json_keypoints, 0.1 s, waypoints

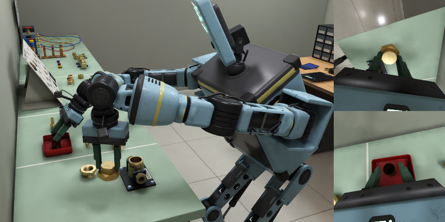R 743 -280 60, 67 -2 -74, -4 -100 0, 50. L 677 157 163, 0 2 -100, 82 -57 -1, 40. Base. Camera 898 894 655, -43 -81 -40, -88 47 2
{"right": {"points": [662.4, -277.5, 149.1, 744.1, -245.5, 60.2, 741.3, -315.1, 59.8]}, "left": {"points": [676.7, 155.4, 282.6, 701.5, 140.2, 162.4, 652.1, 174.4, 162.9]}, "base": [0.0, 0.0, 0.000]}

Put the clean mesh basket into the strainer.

{"right": {"points": [648.2, -288.4, 193.5, 730.2, -251.5, 104.7, 727.0, -331.0, 104.3]}, "left": {"points": [676.1, 155.0, 283.4, 696.0, 143.5, 163.2, 657.0, 171.2, 163.6]}, "base": [0.5, -0.3, -0.001]}
